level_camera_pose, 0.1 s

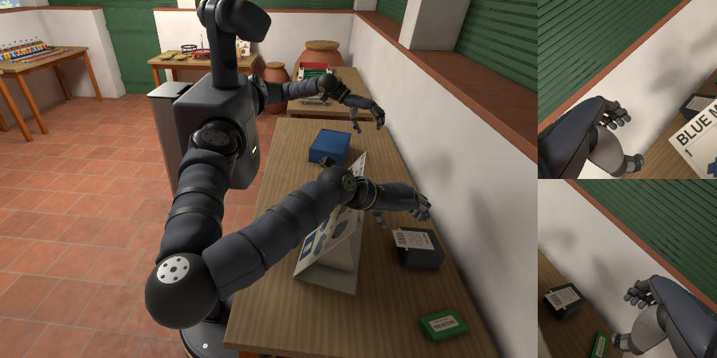R 293 444 486, 42 90 10, 87 -43 22, 54, tips 15 12 124, 21 81 126, 4 82 125, -13 82 121, -27 84 109. L 362 446 962, 38 90 -22, -78 44 45, 56, tips 15 -11 124, 21 -82 125, 4 -82 125, -12 -83 122, -27 -85 109. Base. Camera 780, 0 57 82, 100 0 0
R573611372542590510587457522054t500500500i500500500m500500500r500500500l500500500 L590611491538590478422544545056t500500500i500500500m500500500r500500500l500500500 B500500500

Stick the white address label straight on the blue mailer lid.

R573611371542590510587456522054 Lm500500501r500499500 B507500518
